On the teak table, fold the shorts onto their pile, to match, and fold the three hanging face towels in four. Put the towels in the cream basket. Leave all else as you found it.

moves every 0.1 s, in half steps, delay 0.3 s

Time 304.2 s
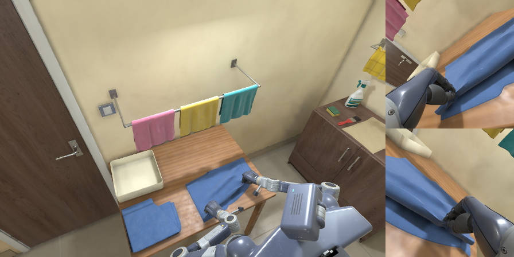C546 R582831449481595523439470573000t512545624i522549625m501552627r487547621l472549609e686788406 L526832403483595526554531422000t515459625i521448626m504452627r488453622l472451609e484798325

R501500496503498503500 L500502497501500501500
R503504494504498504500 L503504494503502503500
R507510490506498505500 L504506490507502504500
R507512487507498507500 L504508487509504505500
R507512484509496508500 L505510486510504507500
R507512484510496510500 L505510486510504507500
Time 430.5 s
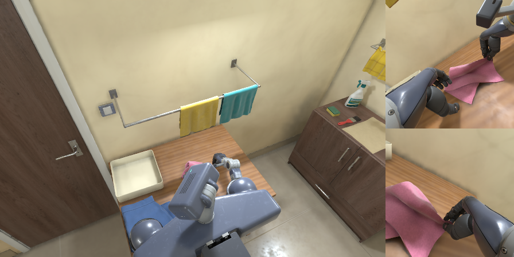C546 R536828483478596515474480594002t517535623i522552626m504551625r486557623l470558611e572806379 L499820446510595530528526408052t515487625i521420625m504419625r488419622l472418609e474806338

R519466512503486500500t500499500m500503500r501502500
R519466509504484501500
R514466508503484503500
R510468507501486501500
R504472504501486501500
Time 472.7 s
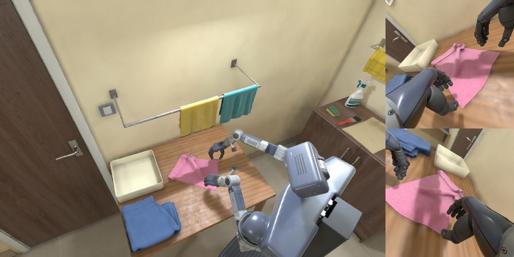C546 R539826495494599488400494502040t515519625i521574625m504574625r487575621l473576609e635778466 L531827444501599513584506447040t515481624i521426625m504426626r488426621l473423609e566807350

R491524497 L496520502
R497520497 L497516500e506500500
R499516499 L500516497
R500516497 L501514499
R500514497 L500516497
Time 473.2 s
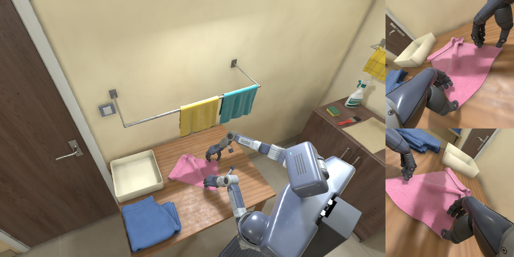C546 R535835496498599487400497491040t515519625i521574625m504574625r487575621l473576609e626778466 L530835447503599512587503450040t515481624i521426625m504426626r488426621l473423609e566806352

R500512497 L498514496
R500508497 L500510497
hold
L500504497
R501506499
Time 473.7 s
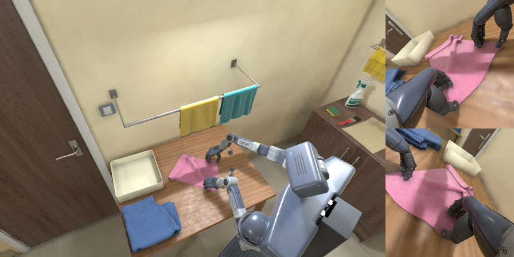C546 R535839496498599487400496491040t515519625i521574625m504574625r487575621l473576609e625779465 L530839447503599512587503450040t515481624i521426625m504426626r488426621l473423609e567807351

Lm500501499
Rt500505499i500497500m500496500r500496500l500497500 Lt500495500i500504500m500505500r500504500l500503500
Ri500496500l500496500 Li500505500l500504500
Rt500505500i500496500m500496500r500496500l500496500 Lt500495500i500505500m500505500r500504500l500504500
Ri500496500m500496500r500496500l500496500 Lt500495500i500505500m500505500r500504500l500504500
Rt499503500i500496500m500496500r500496500l500496500 Li500505500m500505500r500504500l500504500
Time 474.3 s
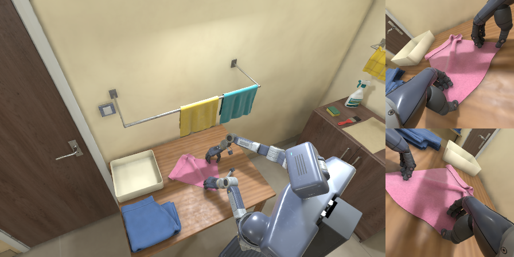C546 R535840496498599488400496491037t516521624i521572625m504572625r487573621l473575609e624779465 L530840447503599512587503450036t515479624i521428625m504428625r488428621l473425609e566807351

Rt499505500i500496500m500496500r500496500l500495500 Lt500495500i500505500m500505500r500504500l500505500
Ri500496501m500496501r500496500l500495500 Lt500495500i500505500m500505500r500504500l500505500
Rt500505500i500496500m500496501r500496500l500495500 Lt500495500i500505500m500505500r500504500l500505500
Rt500505500i500495500m500496500r500496500l500494500 Lt499495500i500505500m500505500r500504500l500505500
Rt500506500i500494500m500495500r500496500l500494500 Lt499495500i500506500m500505500r500504500l500505500
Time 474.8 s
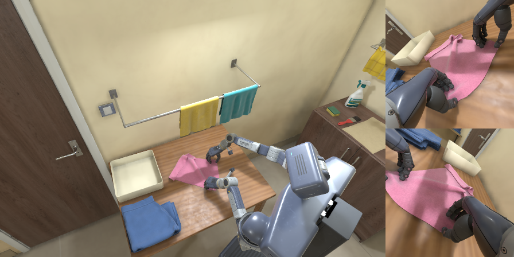C546 R535840496498599488400496491027t515524624i521566625m504566625r487567621l472568609e624779465 L530840447503599512587503450023t516474625i521436625m504435625r488434621l473432609e566807351

Rt499506500i500495500m500495500r500496500l500494500 Lt499495500i500506500m500506500r500504500l500505500
Rt499506499i500493499m500496500r500496500l500494500 Lt500494500i500506500m500506500r500504500l500505500
Rt499507499i500493499m500495500r500496500l500494500 Lt500494500i500506500m500506500r499504500l500505500
Rt500506500i500494500r500496500l500494500 Lt500493499i500507499m500506499r500504500l500506500
Rt500505500i500495500m500496500r500496500l500494500 Lt500492499i500507498m500502499r500505500l500506500
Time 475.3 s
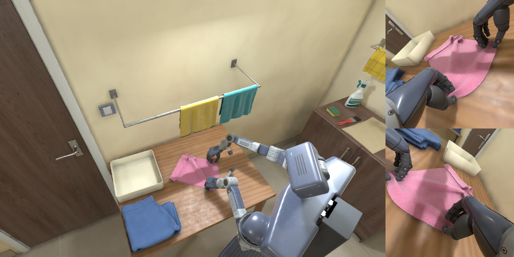C546 R535839496497599488400496491015t515530625i521560626m504560625r487560621l472559610e624779465 L530840447503599512587503450009t515467625i521445626m504442626r488440621l472440609e566807351

Rt500506500i500495500m500495500r500495500l501495500 Lt500495499i499504499m500503499r500507500l500507500
Rt500508499i500494499r500495500 Lt501481493i498511496m501506497r500508500
Rt500508499i500494498m500495500r500495500 Lt503468485i497519492m501511495
R503506497t501512497i499493498m500497499r500494500 Lt505459478i497524488m501513493
Rt502527489i498486494m500493496 Li497523489
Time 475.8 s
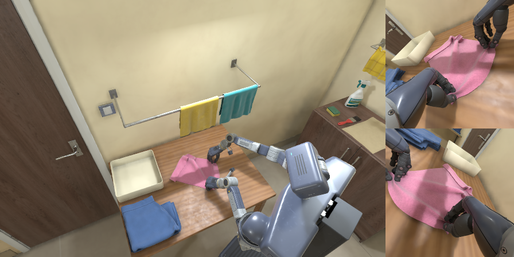C546 R535839496497599488400496491004t515535625i521553626m504555626r487554621l472550610e624779465 L530839447503599512587504450004t515465626i522448626m504444626r487449622l472450610e566807351

Rt505539480i497479490m501489494 Lm500511495
Rt506541478i498477489m501488494
hold
Lm502510495
Rt505538479
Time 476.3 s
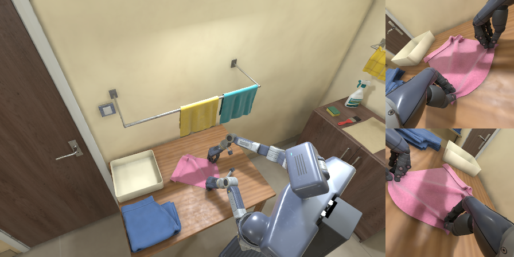C546 R535839496497599488400496491000t515537625i521550626m505554625r487547622l473549610e624779465 L530840447503599512587504450001t515464625i522449626m503447625r488453622l472451609e566807351

Rm500487494
hold
hold
R503500500500500500500 L500498497501500501500
R504490498499500501500 L501490496
R506474497499500504500e517496505 L501474493502500504500
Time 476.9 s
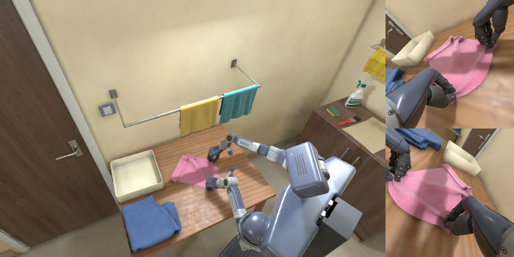C546 R535839496497599488400496491000t513540624i521544623m503554625r487547621l473549610e625779465 L530839447503599512587504450001t515464625i522449626m504447625r488453622l472451609e566807351

R505458494500502508500e528496505 L501458493503500508500
R507442490500504514500 L504442490507500513500
R511434483499506516500 L502434486507498515500
R514430477500508517500m502486493 L501430482506498517500
R515428473501510520500 L497430477506498520500
